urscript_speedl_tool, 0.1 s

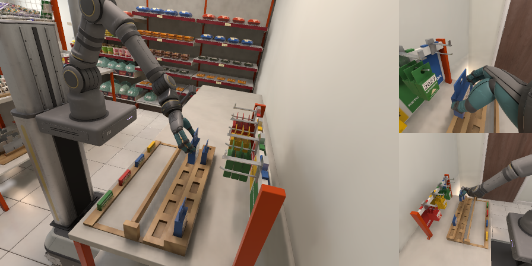R 18 308 488, 69 71 -16, -23 1 -97, 45, tips 13 10 105, 17 68 105, 3 68 105. Base. Camera 1313, 5 48 87, 99 -11 0

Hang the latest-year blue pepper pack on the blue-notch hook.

speedl(in_tool([0.073, 0.216, 0.078, 0.00, 0.00, 0.00]), a=5)
rq_move(159)
set_thumb([0.000, 0.000, 0.000])
set_index([0.000, 0.000, 0.000])
set_middle([0.000, 0.000, 0.000])
set_base([0.000, 0.000, 0.00])
